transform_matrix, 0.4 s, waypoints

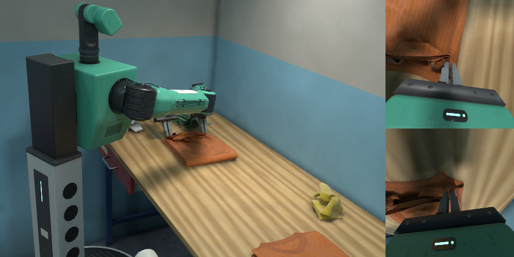R 727 -73 845, -9 -32 -94, 92 -38 5, 6. L 548 13 847, -23 -51 -83, -91 41 0, 6. Base. Camera -991 -1296 1696, 74 56 -37, 62 -78 6
right matrix: 0.378 0.922 -0.086 0.727 0.866 -0.385 -0.318 -0.073 -0.326 0.046 -0.944 0.845; gripper: 0.006
left matrix: -0.339 -0.911 -0.234 0.548 -0.754 0.412 -0.512 0.013 0.562 0.003 -0.827 0.847; gripper: 0.006
base: 0.000 0.000 0.000

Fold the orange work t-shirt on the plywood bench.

right matrix: 0.376 0.922 -0.090 0.730 0.868 -0.384 -0.315 -0.065 -0.325 0.041 -0.945 0.835; gripper: 0.007
left matrix: -0.339 -0.911 -0.234 0.550 -0.755 0.412 -0.510 0.021 0.561 0.003 -0.828 0.836; gripper: 0.008
